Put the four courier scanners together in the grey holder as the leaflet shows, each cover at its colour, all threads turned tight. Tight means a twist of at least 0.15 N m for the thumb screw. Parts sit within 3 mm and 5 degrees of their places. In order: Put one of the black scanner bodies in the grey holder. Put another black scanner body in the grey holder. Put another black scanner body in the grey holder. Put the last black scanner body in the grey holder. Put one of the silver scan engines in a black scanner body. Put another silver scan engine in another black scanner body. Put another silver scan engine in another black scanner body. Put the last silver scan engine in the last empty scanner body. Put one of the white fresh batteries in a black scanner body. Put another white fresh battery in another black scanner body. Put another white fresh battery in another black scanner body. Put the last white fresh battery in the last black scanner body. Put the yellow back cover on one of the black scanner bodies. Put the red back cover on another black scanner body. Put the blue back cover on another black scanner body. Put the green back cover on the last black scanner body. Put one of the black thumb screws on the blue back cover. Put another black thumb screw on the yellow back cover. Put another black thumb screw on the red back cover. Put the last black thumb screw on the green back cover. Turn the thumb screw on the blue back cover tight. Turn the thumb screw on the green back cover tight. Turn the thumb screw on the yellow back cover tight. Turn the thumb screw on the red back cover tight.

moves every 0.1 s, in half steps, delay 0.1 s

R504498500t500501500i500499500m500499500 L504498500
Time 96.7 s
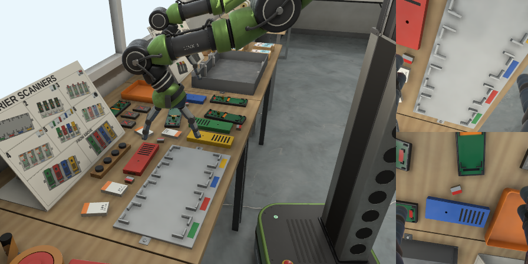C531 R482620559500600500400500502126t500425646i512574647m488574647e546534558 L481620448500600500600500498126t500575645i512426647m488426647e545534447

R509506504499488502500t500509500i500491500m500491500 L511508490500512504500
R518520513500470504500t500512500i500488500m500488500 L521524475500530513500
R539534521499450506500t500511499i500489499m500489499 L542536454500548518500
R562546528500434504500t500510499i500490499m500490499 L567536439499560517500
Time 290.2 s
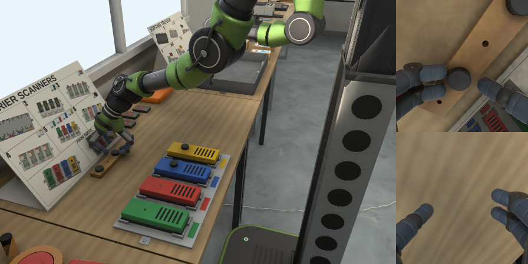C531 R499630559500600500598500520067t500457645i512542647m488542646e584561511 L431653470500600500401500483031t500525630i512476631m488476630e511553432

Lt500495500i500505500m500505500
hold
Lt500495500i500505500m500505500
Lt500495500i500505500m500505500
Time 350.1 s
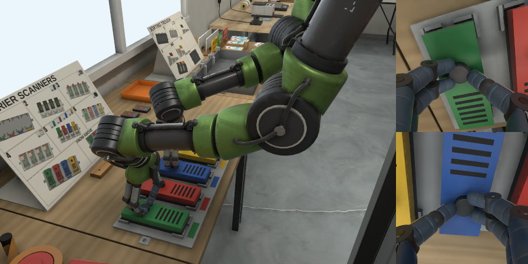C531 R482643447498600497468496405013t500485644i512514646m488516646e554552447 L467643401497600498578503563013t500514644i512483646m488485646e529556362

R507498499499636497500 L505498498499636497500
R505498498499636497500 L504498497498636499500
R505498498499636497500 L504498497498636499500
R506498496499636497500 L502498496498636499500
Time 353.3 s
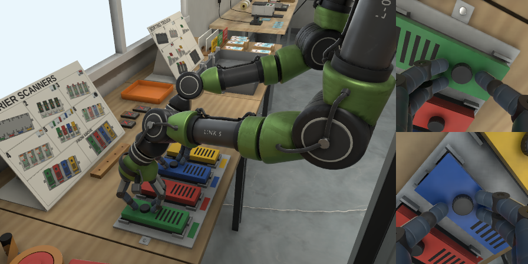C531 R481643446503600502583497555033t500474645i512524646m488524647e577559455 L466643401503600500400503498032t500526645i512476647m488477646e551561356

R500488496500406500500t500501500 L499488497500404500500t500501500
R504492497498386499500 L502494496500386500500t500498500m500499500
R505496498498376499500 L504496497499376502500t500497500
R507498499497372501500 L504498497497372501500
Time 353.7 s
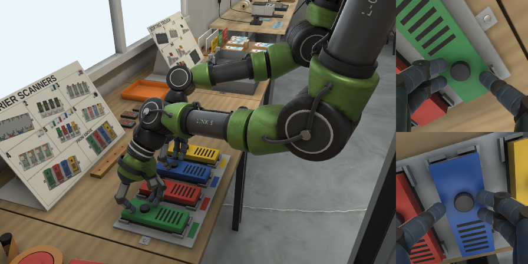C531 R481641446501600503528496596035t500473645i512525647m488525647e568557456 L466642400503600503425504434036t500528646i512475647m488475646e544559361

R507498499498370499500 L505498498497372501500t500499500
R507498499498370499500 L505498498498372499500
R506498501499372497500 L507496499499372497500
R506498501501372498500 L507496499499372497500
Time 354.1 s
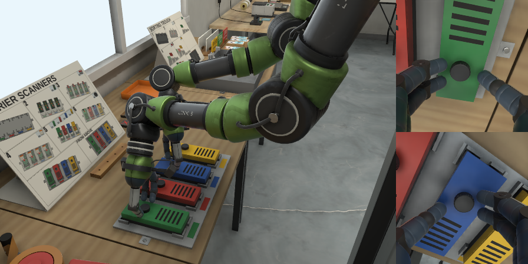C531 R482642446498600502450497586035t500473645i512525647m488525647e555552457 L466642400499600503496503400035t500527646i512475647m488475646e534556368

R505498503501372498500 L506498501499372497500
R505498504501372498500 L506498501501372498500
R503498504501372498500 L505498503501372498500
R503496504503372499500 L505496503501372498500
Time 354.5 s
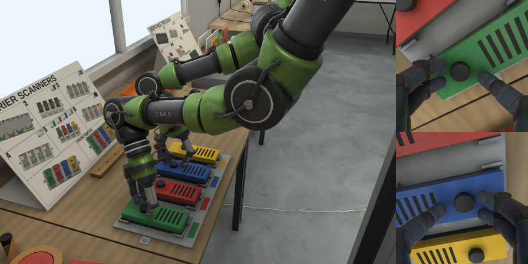C531 R482642446497600500403497523035t500473645i512525647m488525647e545547453 L467642400497600502569503428035t500527646i512475647m488475646e525553371

R503490504503370499500 L504490502501372498500
R502482505503370499500 L504482502501372498500
R502470505502372501500 L503472504501372498500
R502464505502372501500 L504466506500372500500
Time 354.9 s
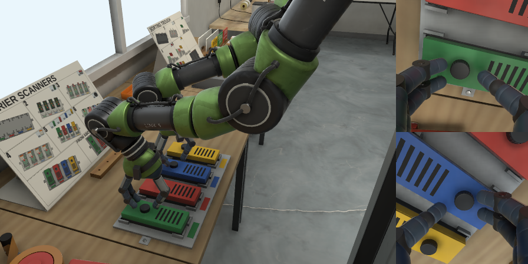C531 R482640447498600498411497454035t500473645i512525647m488525647e546547450 L467640401497600500599503490035t500527646i512475647m488475646e524553368

R504464511502372501500 L505464513500372500500
R507470523502372501500 L509470522502372501500
R514482544500372500500 L516480545502372501500
R522492566500372500500 L522490566502372501500
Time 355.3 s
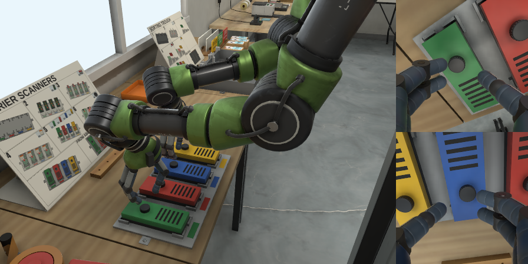C531 R483634451500600496482496402035t500473645i512525647m488525647e562555450 L468634405498600497569503573035t500527646i512475647m488475646e535557361

R526498581502372501500 L525496583500372500500
R527500586501372503500 L526500585502372501500
R524500576501378503500 L524502576501378503500
R521502559500390504500 L519502558503390504500
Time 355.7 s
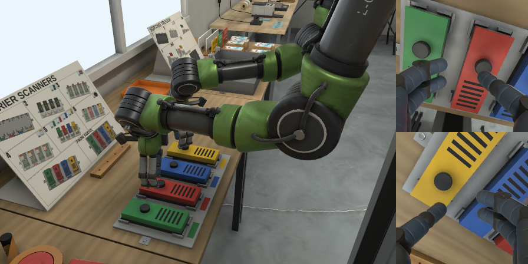C531 R487634465504600497558496419035t500473645i512525647m488525647e581560455 L473634419502600496496504600035t500527646i512475647m488475646e544560359

R512506535500418504500 L511506536503420504500
R508510515500450504500 L506510516503450504500
R503508504501476503500 L503510504501476503500
R503504499
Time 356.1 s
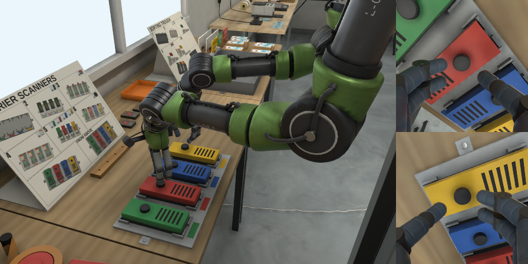C531 R489635470503600499585497447035t500473645i512525647m488525647e587561456 L474635424502600498458503591035t500527646i512475647m488475646e548560359

R503502499
hold
hold
R501510498 L500510500i500501500
R501522498498500499500t500506499i500495499m500495499 L500522500t500494498i500505499m500504499
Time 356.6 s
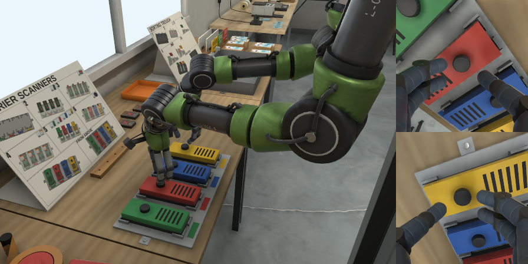C531 R489635470502600499585497448035t500473645i512525647m488525647e587561456 L474636424501600498457503590035t500527646i512475647m488475646e548560358

R499534497t500502500i500499500m500498500 L498532499t500498500i500502500m500502500
R499534497t500508498i500493498m500493498 L501534498t500492498i500506498m500506499
R501526498t500499500i500501500m500501500 L501526498t500501501i500499501m500500501
R503514499t500498501 L503514499i500498501
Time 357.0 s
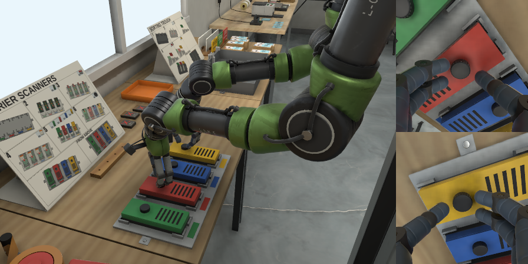C531 R489641469503600498585496448028t500477645i512522646m488522646e585561456 L474641424502600498457503590028t500523645i512478646m488478646e547560359

Ri500503501m500503501 Li500497501
Lm500499500
hold
hold
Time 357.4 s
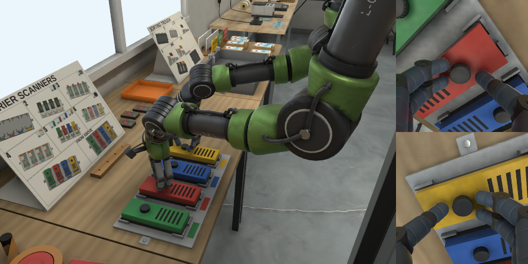C531 R489643469503600498585497448031t500475646i512523646m488523646e585561456 L474643424501600498457503590030t500524646i512477647m488477647e546560360

Rt500505500i500496500m500496500 Lt500496500i500505500m500505500
Ri500495500m500495500 Lt500495500i500506500
Rt500506500 Lt500495500m500505500
Rt500506500i500495500m500495500 Lt500495500i500506500m500505500
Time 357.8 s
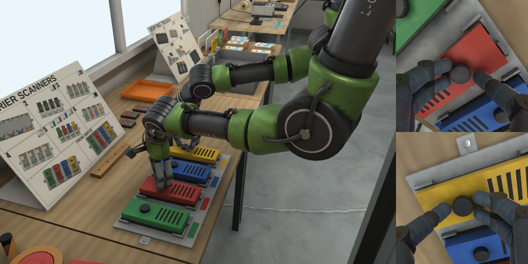C531 R489643469503600498585497448022t500480646i512519646m488519646e585561456 L474643424501600498457503590022t500520646i512481647m488481647e546560360

Rt500505500i500495500m500495500 Lt500495500i500506500m500505500
Rt500501500i500495500m500495500 Lt500495500i500503500m500505500
Ri500495500m500499500 Lt500498499i500503499m500502499
Rt500505498i500498499m500498499 Lt500494497i500506497m500505498
Rt500510496i500497498m500495498 Lt500490496i500509497m500507497
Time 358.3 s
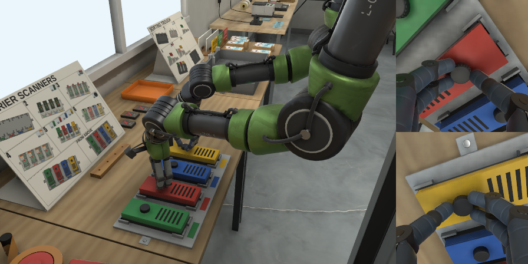C531 R489642469503600498585497448017t500482646i512515647m488516647e585561456 L474643424501600498457503590016t500517646i512484647m488484647e546560360

Rt500512495i500495497m500493497 Lt500489496i500509497m500508497
R502500501500508500500t500511496i500494498 L500498500500506500500t500489496i500509497m500508497
R501498503500540500500 L501496503500540500500
R500496504500580500500m500493498 L502494505500578500500
R503496504500612500500i500493498 L505494504500610500500
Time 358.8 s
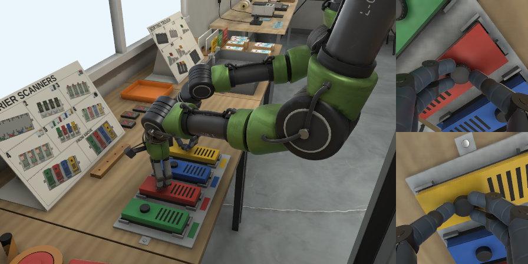C531 R489643470503600497577496436015t500484645i512515646m488516646e583560456 L474643424501600497470503595015t500516645i512484647m488485646e544559361

R503496504503626499500 L505496503500626500500
R505496503503632499500t500511496i500492497m500491497 L507496499501634498500
R506496501503634499500 L507496499501636498500
R507496499501636498500 L506496496501636498500
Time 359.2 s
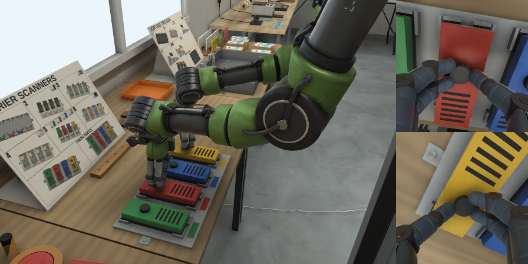C531 R489643470500600496509496400015t500484645i512516646m488517647e572558455 L475643424498600497546504589015t500516645i512484647m488485646e534557366

R507498499501636498500 L506496496501634498500
R507498499501634498500 L504496495499634497500
R505498498499634497500 L504498495499634497500
R506498496499634497500 L504498495498636499500
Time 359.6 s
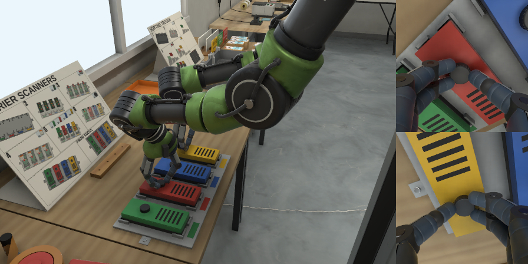C531 R490643470497600498439497421015t500485645i512516646m488517647e562555456 L475643424497600500594503534015t500516645i512484647m488485646e526553373

R504498495499636497500 L503498495498636499500
R504496495499636497500 L503496495496636500500
R504496495498636499500 L501496494496634500500
R503498495498634499500 L500496496497634501500
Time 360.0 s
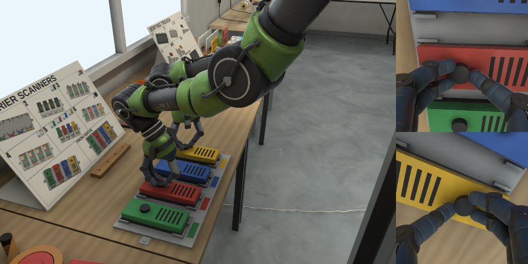C531 R490643469497600501400497504015t500485645i512516646m488517647e553552460 L475643423498600503582503443015t500516645i512484647m488485646e521547382

R503498495497634501500 L500496496497636501500
R501498494497636501500t500509497 L500496496497636501500
R501496494497636501500 L498496495499636502500
R500496496497636501500 L497496496499636502500
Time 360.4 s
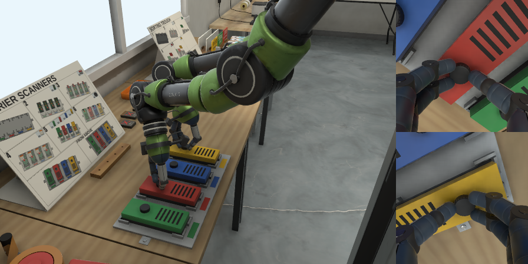C531 R490643469499600503436497577015t500485645i512516646m488517647e559554463 L474643423501600503512503401015t500516645i512484647m488485646e528551381

R500498496497636501500 L498496499498636504500
R497498496499638502500 L497498501500636504500
R497498496498638504500 L497498501501636503500
R497498496498636504500 L495498502501636503500
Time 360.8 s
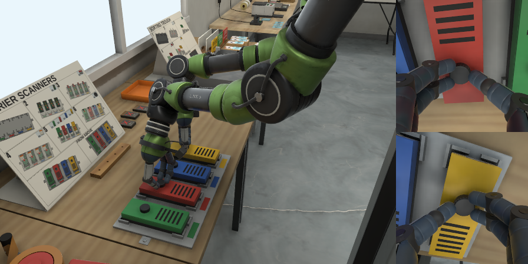C531 R489642468502600503505497600015t500484645i512516646m488516647e568557462 L474643423503600502441503419015t500516645i512484647m488485646e536555375

R496498498498634504500 L495496502501634503500
R499500502501626503500 L499498502503626504500
R501500503501612503500 L504500502503610504500
R502500501500574504500 L504500502503572504500
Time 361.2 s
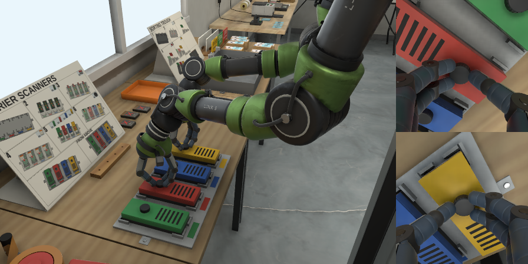C531 R489643469504600501578496563015t500484645i512515646m488516647e580560459 L473643423505600499401505489015t500516645i512484647m488485646e544559366

R503500499500536504500 L502498501503534504500
hold
Lt500494498i500507497m500506498
hold
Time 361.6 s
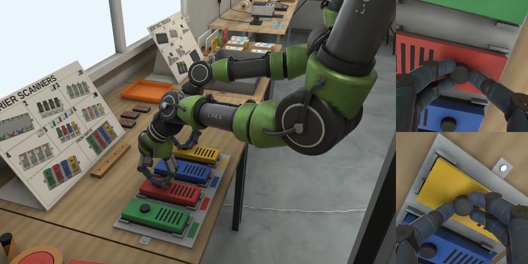C531 R489643469503600500594497535015t500484645i512515646m488516646e584560457 L473643423503600498402503521015t500516645i512484647m488485646e547560362

hold
Rt500509497i500494498m500493497 L503498499502502501500t500494498i500506498m500505498
Rt500504499i500497499m500497499 Lt500498499i500503499m500502499
Rt500499500i500501500m500501500 L503498499500500500500t500501500i500499500m500499500
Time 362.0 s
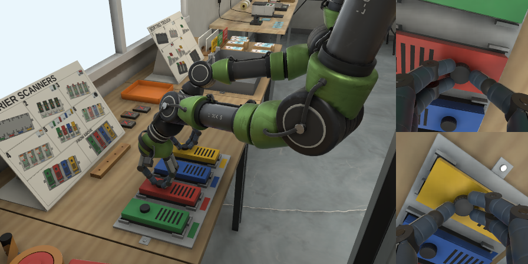C531 R489643469503600500594497535015t500483646i512515646m488516646e584560457 L473643424502600499402503522016t500517645i512484647m488485646e547560362

Rt500498500i500502500m500502500 Lt500502500i500498500m500498500
R503496499t500497500i500503500m500503500 L503496499t500503500i500497500m500497500
R501494498502496501500t500497500i500504500m500504500 L501494498500496500500t500504500i500496500m500496500
R499492497502468501500t500493499i500508500m500507500 L498492499500468500500t500506500i500493500m500493500
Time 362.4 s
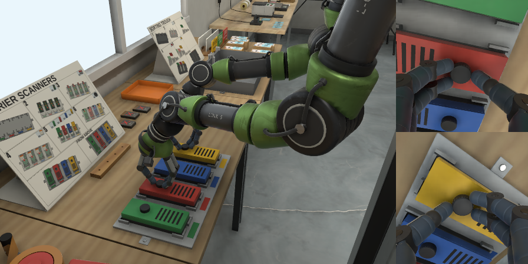C531 R489643469503600500594497535021t500480646i512518646m488518646e585560457 L474643424503600499402503521021t500520645i512482647m488482646e547560362

R496490494500434500500i500506500 L496490498500434500500
R498492495499400502500t500496500 L497492496500400500500
R501494498499380502500 L500494496500380500500i500499500
R505496498497370501500 L503498495499370502500
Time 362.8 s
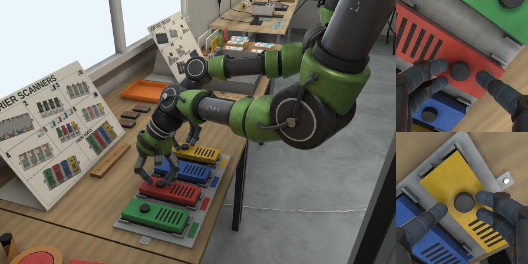C531 R489641468502600502570497572033t500474645i512524646m488524646e581560458 L473641423503600501403503477032t500525645i512476647m488476647e545559365

R505496498498366499500 L504498495497366501500
R505498498498366499500 L505498494498366499500
R505498498498366499500 L507498495498366499500
R507498499498366499500 L506498496498366499500
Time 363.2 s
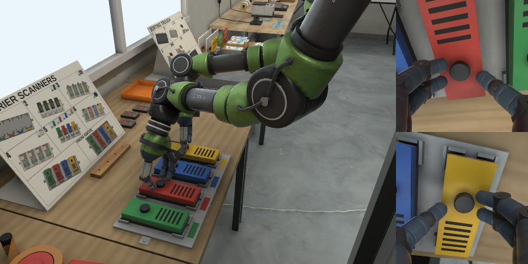C531 R489641468499600503493497600033t500474646i512524646m488524646e569557462 L474641423501600503452503412032t500525645i512476647m488476647e537555375

R506498501501366498500 L505498498498366499500
R505498503501366498500 L507498499499366497500
R504498502501366498500 L507498499501366498500
R504498502501366498500 L506498501501366498500
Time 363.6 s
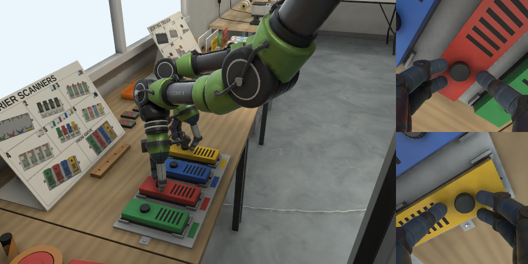C531 R490642469497600501415497552033t500474646i512524646m488524646e556553462 L474642423497600502543503410032t500525645i512476647m488476647e525549383

R504498502501366498500 L506498501501366498500
R503496504502366501500 L505496503502366496500
R503496504502366501500 L505496503504366497500
R503498504502366501500 L505496503503364499500
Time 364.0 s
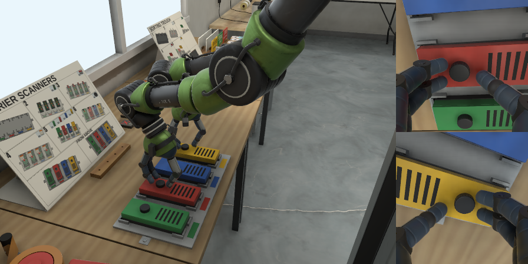C531 R490641469497600498402497481033t500474646i512524646m488524646e554552460 L475641423497600500593503462032t500525645i512476647m488476647e522548381

R499498502502366501500 L504498502502364501500
R499498502502366501500 L501498503502366501500
R497498501502364501500 L500498504503366499500
R496498503501364503500 L498498504504366500500
